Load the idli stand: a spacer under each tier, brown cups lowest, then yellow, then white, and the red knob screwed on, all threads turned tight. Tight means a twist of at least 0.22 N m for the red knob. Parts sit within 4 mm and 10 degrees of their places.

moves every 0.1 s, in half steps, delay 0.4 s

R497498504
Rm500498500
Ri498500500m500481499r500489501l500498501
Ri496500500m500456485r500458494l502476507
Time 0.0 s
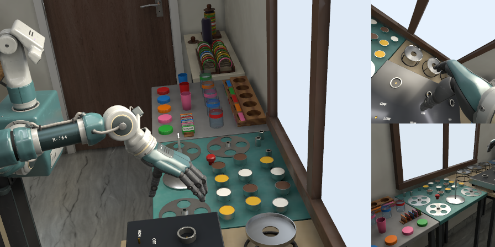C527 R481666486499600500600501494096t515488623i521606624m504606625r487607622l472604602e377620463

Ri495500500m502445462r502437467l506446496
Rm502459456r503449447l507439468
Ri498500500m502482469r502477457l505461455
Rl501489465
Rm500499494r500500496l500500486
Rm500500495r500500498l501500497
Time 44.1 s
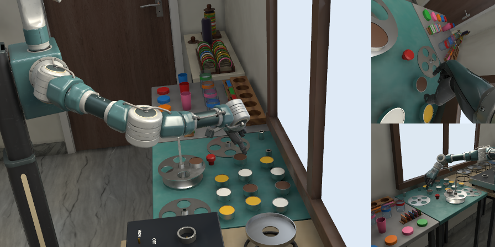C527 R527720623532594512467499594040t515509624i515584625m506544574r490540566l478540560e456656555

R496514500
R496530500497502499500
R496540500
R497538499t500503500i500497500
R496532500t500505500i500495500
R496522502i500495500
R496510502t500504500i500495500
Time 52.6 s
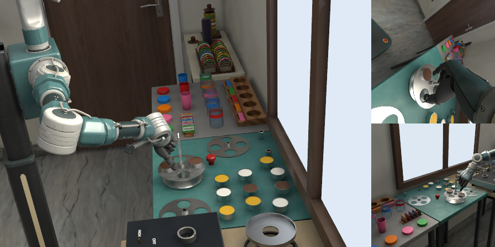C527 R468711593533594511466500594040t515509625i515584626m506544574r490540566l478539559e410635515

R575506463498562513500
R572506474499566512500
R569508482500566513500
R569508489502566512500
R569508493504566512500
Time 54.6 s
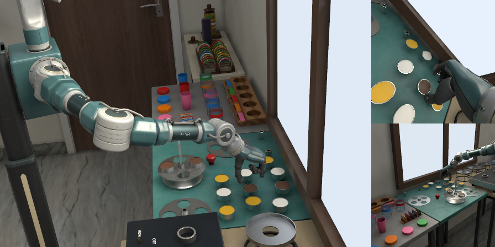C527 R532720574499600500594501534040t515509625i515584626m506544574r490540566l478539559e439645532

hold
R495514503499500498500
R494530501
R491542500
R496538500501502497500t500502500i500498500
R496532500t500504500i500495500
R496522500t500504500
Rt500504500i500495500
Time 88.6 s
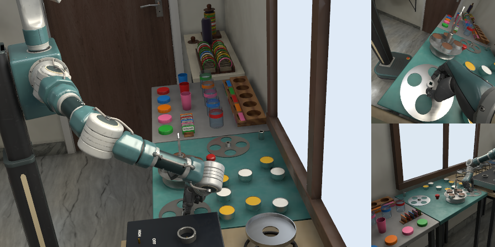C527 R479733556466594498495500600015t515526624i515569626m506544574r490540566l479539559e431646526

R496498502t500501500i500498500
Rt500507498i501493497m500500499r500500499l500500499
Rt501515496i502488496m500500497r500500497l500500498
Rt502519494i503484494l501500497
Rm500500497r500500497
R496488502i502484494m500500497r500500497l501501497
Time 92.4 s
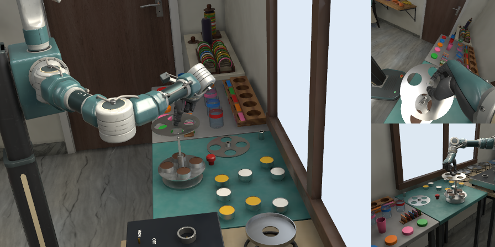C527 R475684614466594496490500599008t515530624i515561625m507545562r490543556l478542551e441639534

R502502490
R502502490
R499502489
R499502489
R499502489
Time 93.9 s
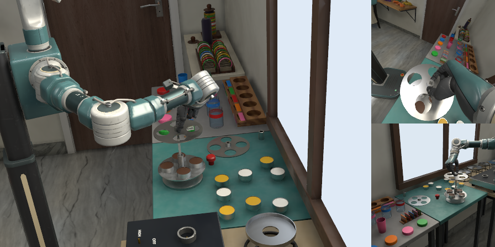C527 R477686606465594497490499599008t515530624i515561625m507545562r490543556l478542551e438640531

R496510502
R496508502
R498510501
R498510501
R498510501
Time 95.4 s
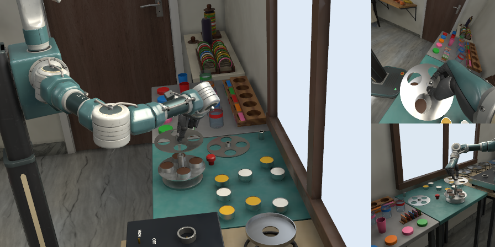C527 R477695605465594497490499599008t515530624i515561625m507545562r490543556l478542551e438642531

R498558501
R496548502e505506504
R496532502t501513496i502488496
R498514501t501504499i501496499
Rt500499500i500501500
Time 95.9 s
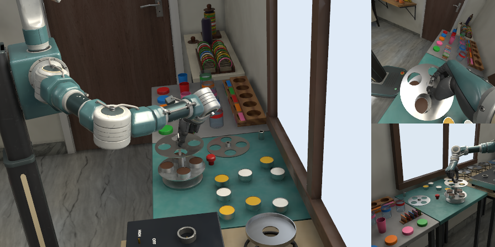C527 R477701605465594497490499600008t516530624i515561625m507545562r490543556l478542551e439644532

Rt500499500i500501500
Rt500498500i500501500
Rt500498500i500502500
Rt500494500i500506500m500500502r500499501l500499501
Ri500507500r500500503l500499504
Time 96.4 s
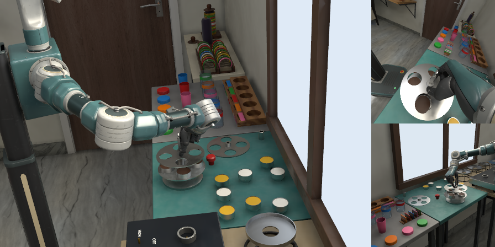C527 R477708605465594497490499600009t516529624i516563625m507545562r490543556l478542551e440645533

Rm500498507r500499504l500499503
Rm500498508r500498507l501499506
Rm500499508
Rr500499505l501499504
Rr500500502
Rm500500501r500500502
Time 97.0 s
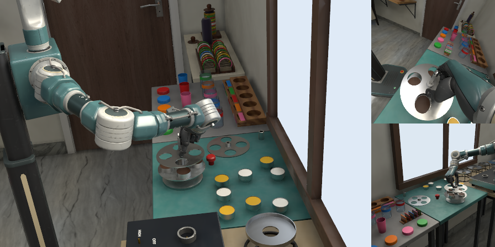C527 R477708605465594497490500600019t515523624i515570625m507545565r490542559l478540554e440645533

Rr500500501
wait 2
R507484501
R519468497t500497500i500503500
R544460484500508496500t499491500i499509500
R563466465500518491500t500487500i500513500
R578478441500528487500i500510500
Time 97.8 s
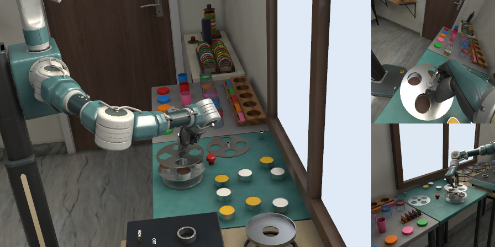C527 R477708605465594497490500600020t515522624i516571625m507543574r490540566l479539559e440645533

R582494423499534485500t500494500
R575512411497540481500
R566524402496546480500
R554532397493546479500
R545534393493546479500
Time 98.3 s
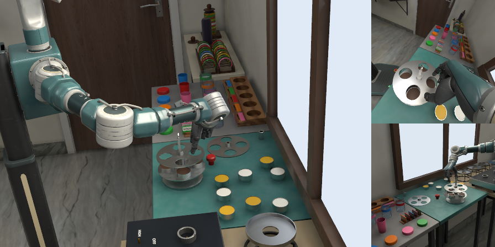C527 R490701599469595501501500600037t515511624i515583626m507543574r490540566l479539559e440643532

R534538392492544480500
R524540390491544482500
R514540398490536485500
R505538411492530489500
R499532437494520492500
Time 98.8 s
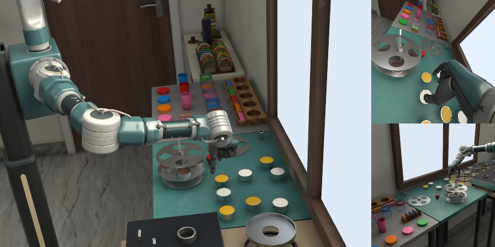C527 R507707574486599505537500593040t515509624i515585626m507543574r490540566l479539559e431643526

R497524461497512495500
R497512481498504496500
R496506493499502498500
hold
hold
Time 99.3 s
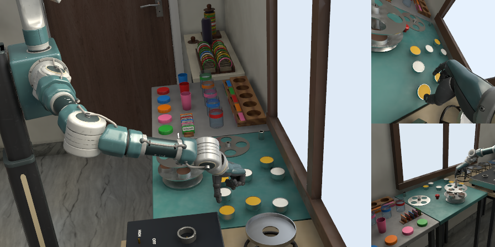C527 R511717550499600501563500578040t515509624i515585626m507543574r490540566l479539559e423641521

hold
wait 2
R496512502
R496528502
R496540502
R496540502t500505500i500498500e518508509
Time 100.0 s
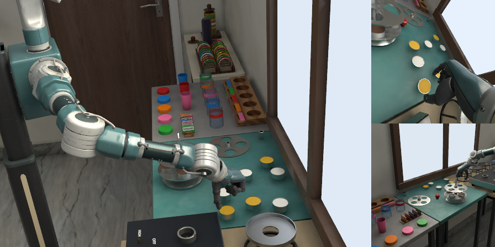C527 R511719548500600500565500576040t515509624i515585626m507543574r490540566l479539559e422641520

R496532502t500507500i500495500
R499520503
R496510502t500504500i500495500
Rt500503500i500495500
Rt500503500i500495500
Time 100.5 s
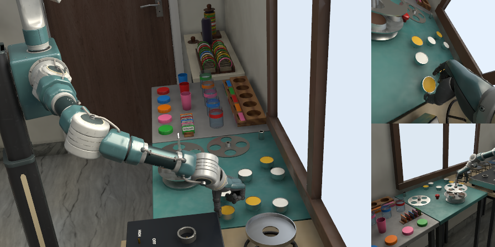C527 R511727548500600500565500576037t515511624i515584626m507543574r490540566l479539559e424643522

Rt500503500i500499500
R498498501i500497500
Rt501507499i501492499m500500498r500500498l500500498
Rt501511499i501488498m500500497r500500497
R496498502m500500497l501500497
Rt501512498i501488498m500500497r500500497
R496488505m500500497r500500497l501501497
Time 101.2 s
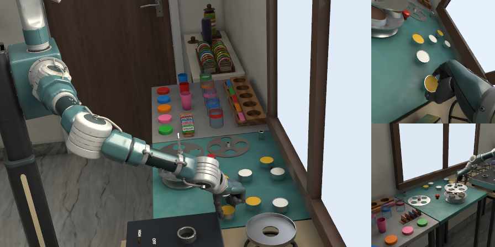C527 R511729548500600500565500576029t515517624i515577626m507543574r490540566l479539559e425643522

R493472508m500500497r500500497
R485448519m500500497r500500497l500500498
R471430535m500500497r500500497l500500498
R456418557
R441416576m500500497r500501498l500501498
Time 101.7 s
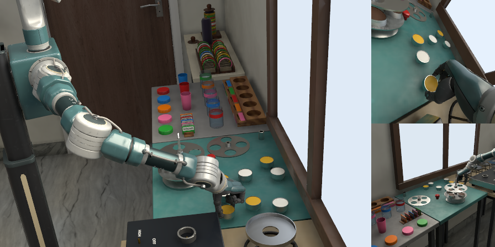C527 R511728548500600500565500576027t515517624i515576625m507543569r490540561l479540555e425643522

R432422590
R427432597
R426442600m500501499r499501499l500501499
R422450602
R426464595
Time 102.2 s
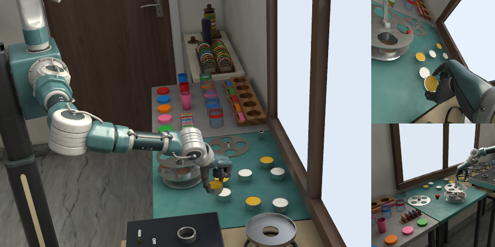C527 R501711560501600500565500576027t515517624i515576625m507544564r490540558l479540552e415637517

R435480586r500502499
R450500564
R468514542
R482520521
R491514509
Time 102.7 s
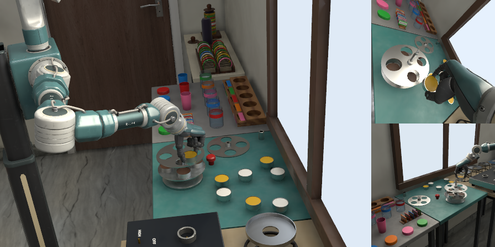C527 R484699584501600499565500576028t515517624i515576625m507544563r490542556l478541551e407633515

hold
R497500504
hold
hold
R498498501
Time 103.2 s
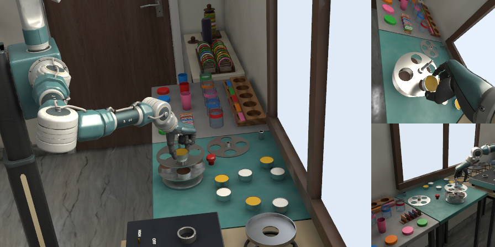C527 R478701592500600500565500576028t515517624i515576625m507544563r490543556l478542551e409634515

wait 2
R497500504
R498504505
R498508505498500501500
R497510504
R497510504
R497510504
R496512502
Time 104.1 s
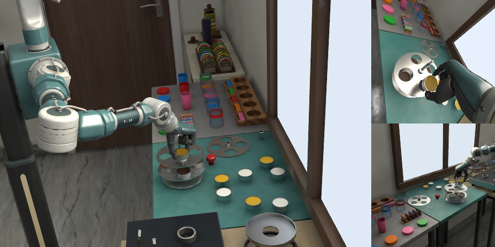C527 R478702592500600500565500576028t515517624i515576625m507544563r490543556l478542551e409634515

R496512502
R496512502
R498510501
R498508501t500506499i500494499
Rt499500500i500499500
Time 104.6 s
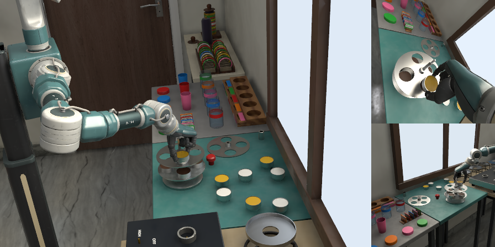C527 R478705593500600499565501576028t515517624i515576625m507544563r490543556l478542551e411634516

Rt500499500i500501500
Rt500499500i500502500
Rt500498500i500502500
Rt500497500i500503500
Rt500495500i500505500m500499504r500498504l500500502
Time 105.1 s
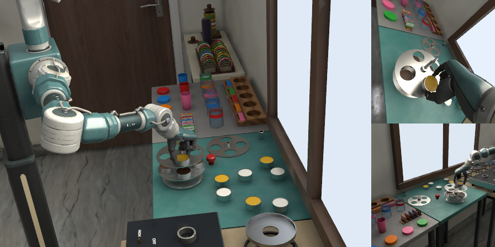C527 R478707592500600499565501576029t515517624i515576625m507544563r490543556l478542551e411635516

Rm500500506r500499503l500499503
Ri500503500m500500507r500498507l501498506
Rm500500506l500499503
Rm500499505r500500504
Rr500500502l500500502
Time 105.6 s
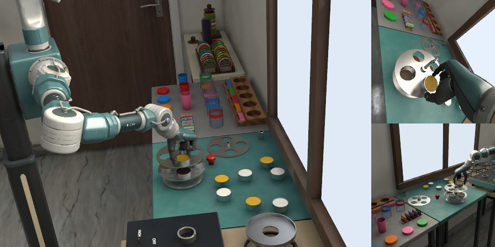C527 R478707592500600499565501576034t514513624i515581625m507544564r490543557l478541551e411635516

Rm500500502r500500502
hold
Rr500500502l500500502
hold
hold
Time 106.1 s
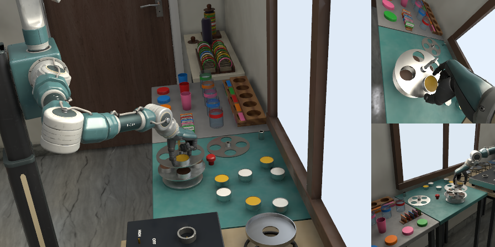C527 R478707592500600499565501576038t515510624i515583625m507543573r490541564l478540557e411635516

R510488493502500499500l501499501
R525480483t500499500i500501500
R554480465
R574490452i500501500
R595498439
R601504434
R604512432
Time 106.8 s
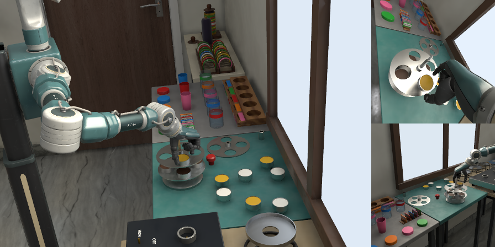C527 R482705590500600500565500576039t515510624i515584625m507543574r490541566l479539560e411635516

R604516432
R604522432499502498500e562524533
R601528434e570526542
R593534440e568528548
R577542448e565536551
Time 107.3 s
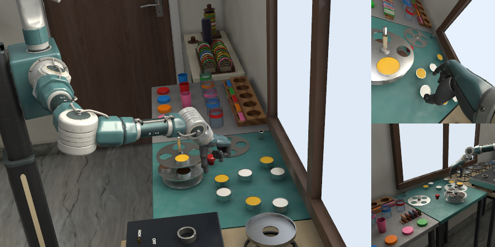C527 R506706574499600501565500576039t515509624i515584625m507543574r490541566l479539560e420639519

R549540465e551530541
R524534481
R508520494
R501510497
hold
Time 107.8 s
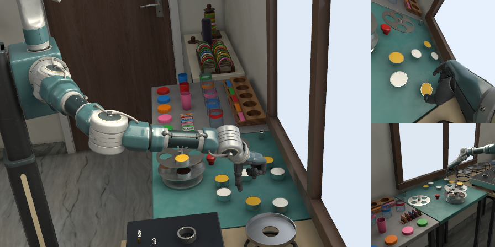C527 R529715559499600501565500576039t515509624i515584625m507543574r490541566l479539560e436646530

hold
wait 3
R498512501
R498530501497498499500
R496542502
R496540502t500503500i500497500
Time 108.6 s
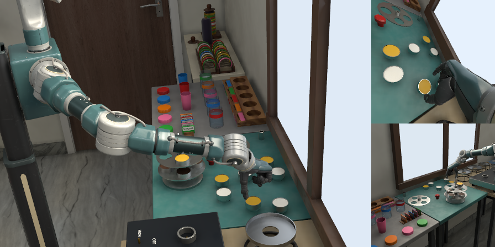C527 R532719557500600500565500576039t515509624i515584625m507543574r490541566l479539560e440649533

R496530502t500505500i500495500
R496522502i500495500
Rt500504500i500495500
Rt500503500i500495500
R498498501t500503500i500495500
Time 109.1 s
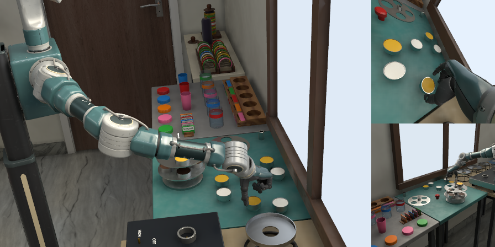C527 R532726557500600499565500576039t515510624i515584625m507543574r490541566l479539560e441652535

Rt501504500i500495500
Rt500503500i500497500r500500499
Rt501507499i501493499m500500498r500500498l500501498
Rt500512499i501489498m500500497r500500497l501500497
Rm500500497r500500497l501500497
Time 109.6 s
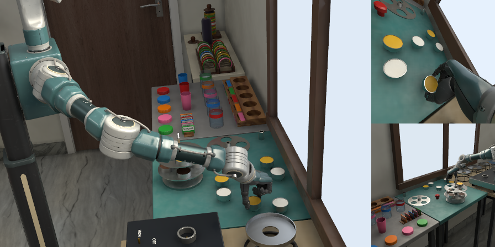C527 R532730557500600499565500576030t515515624i515576625m507543574r490541566l479539560e441653536

Rt500513498i501488498m500500497r500500497l501500497
R496488505m500500497r500500497
R496470509502500499500m500500497r500500497l500500498
R495446525t501512498m500500497r500500497l500500498
R495426546
R490414571m500500497r500501497l500501498
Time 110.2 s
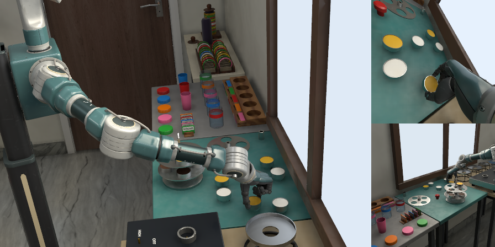C527 R532730557500600499565500576028t515516624i515575625m507544571r490541563l479539556e442653536

R482408591e494464489
R472408601m500500497l500501498e498464492
R464410604m500501498r499501498
R454416601
R443420602
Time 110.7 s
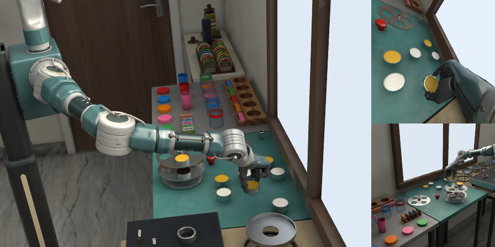C527 R531717565501600500565500576028t515517624i515575625m507544566r491541559l479540553e439648533

R431422597501500502500r500501499l500501500
R420428594
R410436586
R398444581
R388460570
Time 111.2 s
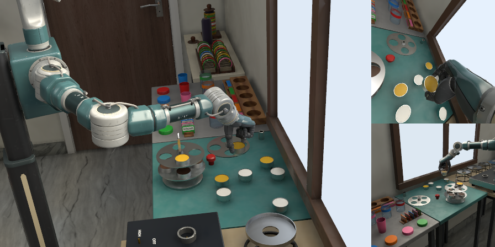C527 R522695590501600500565500576028t515517624i515575625m507545563r490542556l479541551e437640530

R380480561
R384506545
R395534532
R417562519
R442580510
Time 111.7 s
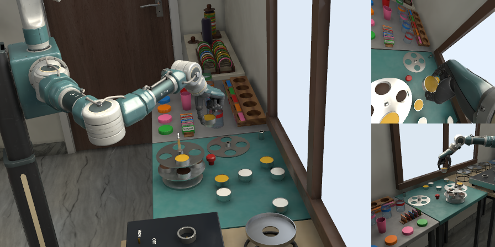C527 R500680611501600500565500576028t515517624i515575625m507545563r490543556l478542551e434637528

R464578505
R481560503
R492538502
R496518502
R496508502
